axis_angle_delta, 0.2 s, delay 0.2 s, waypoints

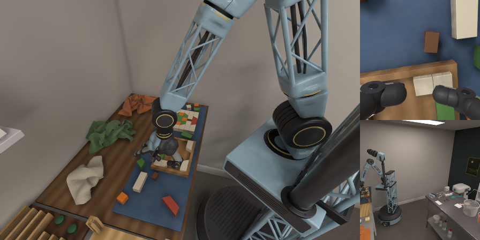R 372 364 74, 3 2 -100, 91 40 4, 30, tips 0 -28 158, 30 124 157, 0 25 160, -30 123 159. Camera 16 606 687, 56 -51 -65, -66 -75 3

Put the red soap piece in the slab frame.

position: -4.6 2.4 0.2; rotation: -0.01 0.00 -1.00 35.5; gripper: 2.9; thumb: 0.0 0.0 0.0; index: 0.0 0.0 0.0; middle: 0.0 0.0 0.0; ring: 0.0 0.2 -0.2
